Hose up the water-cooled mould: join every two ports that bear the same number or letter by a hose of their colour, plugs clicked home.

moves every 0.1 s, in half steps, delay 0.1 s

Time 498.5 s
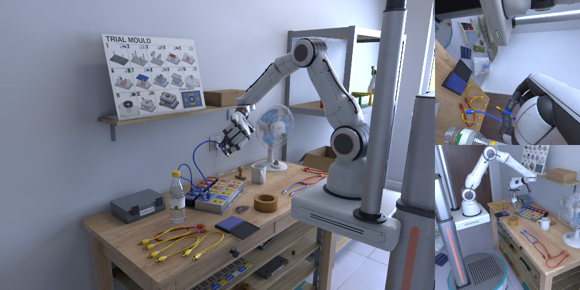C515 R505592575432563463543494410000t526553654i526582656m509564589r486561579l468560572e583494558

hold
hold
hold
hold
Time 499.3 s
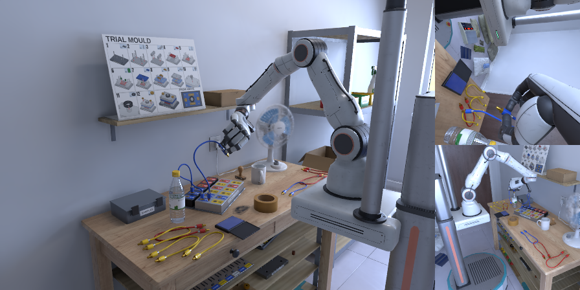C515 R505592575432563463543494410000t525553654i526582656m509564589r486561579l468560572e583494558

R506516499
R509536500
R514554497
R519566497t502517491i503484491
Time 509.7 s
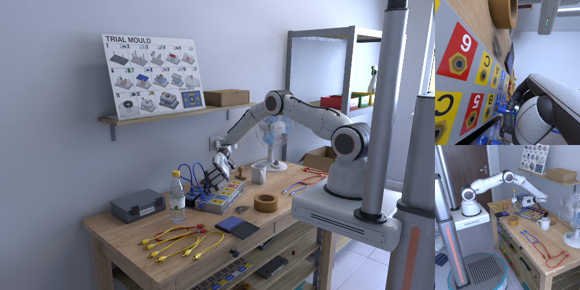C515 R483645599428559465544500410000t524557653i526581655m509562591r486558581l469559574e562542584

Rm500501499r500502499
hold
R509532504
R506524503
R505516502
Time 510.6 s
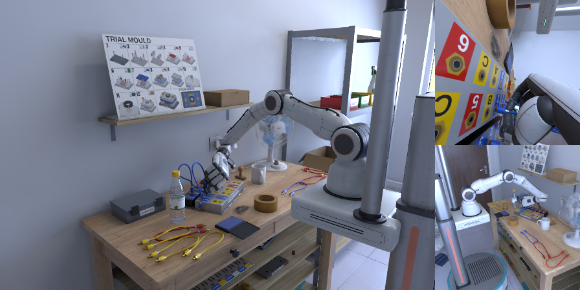C515 R483645599428560464544499410000t524557653i526580656m509564589r486560580l469559573e562541584

Rt505527483r499501499
hold
hold
Rt504525485i506473483
Rt501509494i502488492m500499505r500498503l501498503
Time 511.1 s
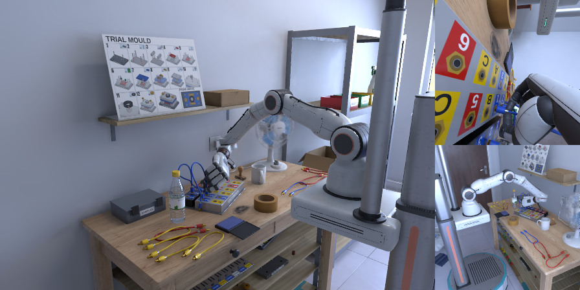C515 R482645599428559464544500410000t525557653i526579656m509564589r485561580l469559572e562541584

Rt499487501i499511500m500498512r500497509l501497508
Rt498475505i497523502m500499514l501498507
Rt498473505i497525503r500499506l500499504
Rt499484502i498514502r500500505l500500502
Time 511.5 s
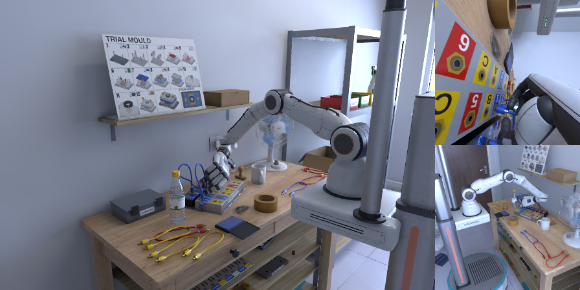C515 R483644599427559464544500410018t523539657i524595657m509562602r486558588l469556580e562541584

Rt500496499i499503500m499500502r500500506l500500502
Rt500501499r500500507l501500502
Ri500499500m500500501r500499506l501500502
Ri500499500l501500502
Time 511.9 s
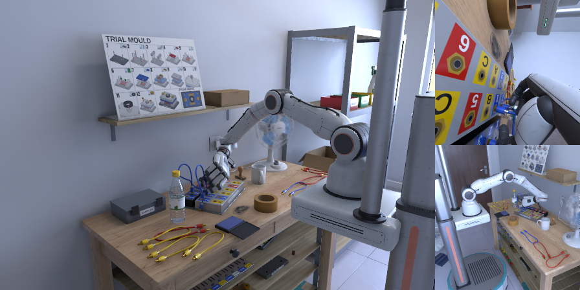C515 R483644599428559464544500410031t523530657i523603658m508562605r486557595l469556582e562541584

Rl501500502
hold
R502496499
R505490502r500500499
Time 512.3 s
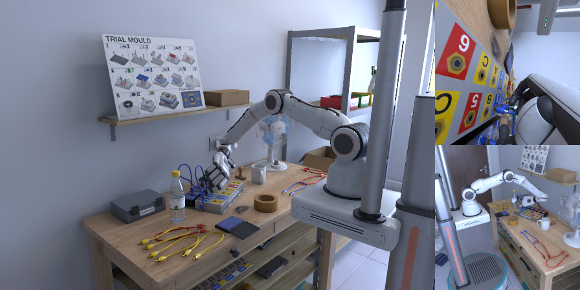C515 R483644599428559464544500410030t523531657i523602658m509562605r486557598l470556584e562541584

R512482505
R516474505500502500500r500499498
R520466507500504500500r500500497
R524458510500510500500
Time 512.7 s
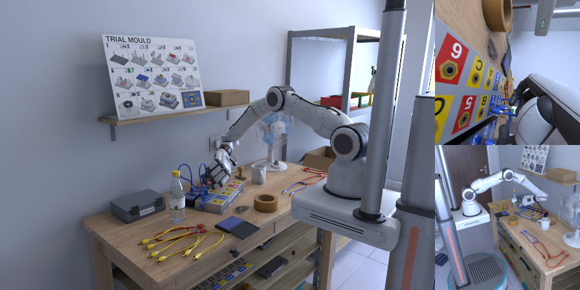C515 R485640600427559465543500410030t523531657i523602658m509562605r486556597l470556584e564538584

R527446512500518500500
R532430512500524500500r500501499
R537416514499530498500
R538410515497530499500
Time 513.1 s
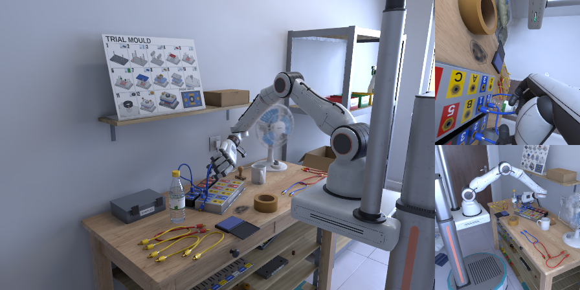C515 R491627604423559477528501404030t523531657i523602658m509562605r486557594l470556584e571524582

R535410515498524501500
R534408516500516500500
R532410512500508500500
R527418512
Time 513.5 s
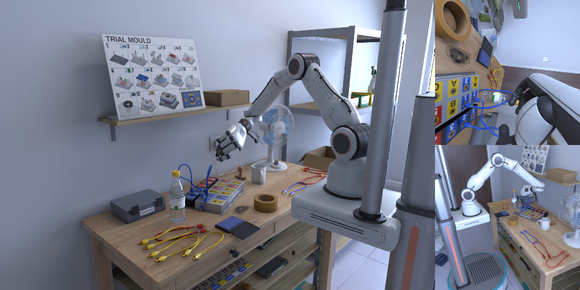C515 R498607608420559491511501401030t523531657i523602658m509562605r486557594l470556584e582506573

R522434511498500501500
R512464505
hold
hold
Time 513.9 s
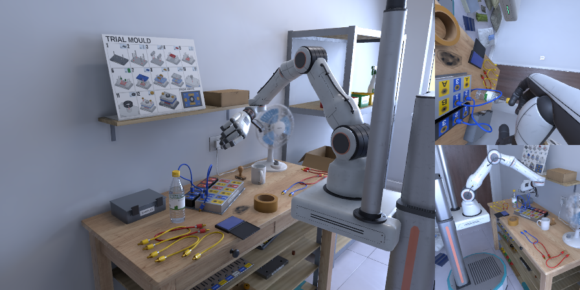C515 R502596610420559492510500401030t523531657i523602658m509562605r486557594l470556584e587500569

hold
hold
R480474488495510507500t501502498i501498498
R457448480489522513500t501507498i501493499
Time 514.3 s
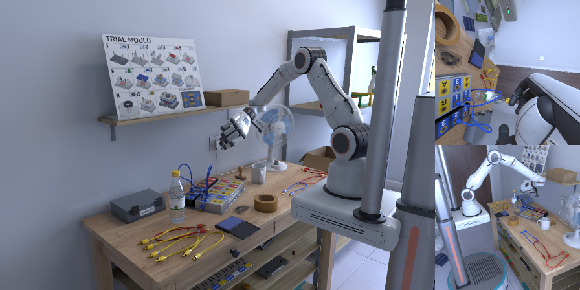C515 R501595610419559492510499400030t523531657i523602658m509562605r486557594l470556584e587500569

R448428476488524516500t501508499i501493500
R449420478486524517500t501507498i501493498m500500498r500500498l500500499
R452416479483524519500t500501500i500498500m499500500r500500499l500499500
R454416479482524521500t500502500i500496500m500500501
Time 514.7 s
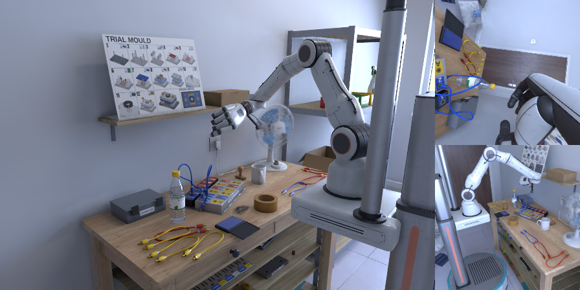C515 R488577605412548503489488401017t524539654i524594656m509562604r486557593l470556584e589493560

R458412482482524521500r500500501l500500501
R462412485482524521500t500503500
R467414486482524521500t501508497i502491496m500500498r500500499l500501499
R473418485482524521500t502518493i503482492m500499495r500500496l501500496
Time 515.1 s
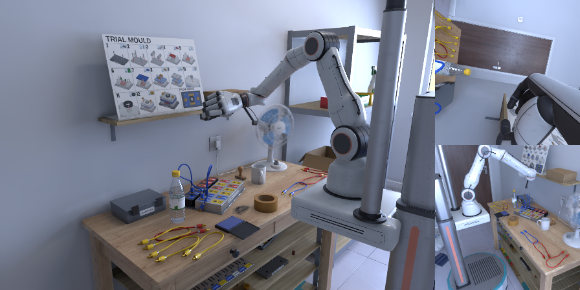C515 R480560603408537514476474407014t524541655i524591657m509562605r486557594l470555585e592488553

R482430487484526520500t500499500i500500501m500500501r499500500l501500500
R491448491486528517500i498509504r500500502
R496460493486530512500t499490504m500501503l500500502
R500470491486530512500
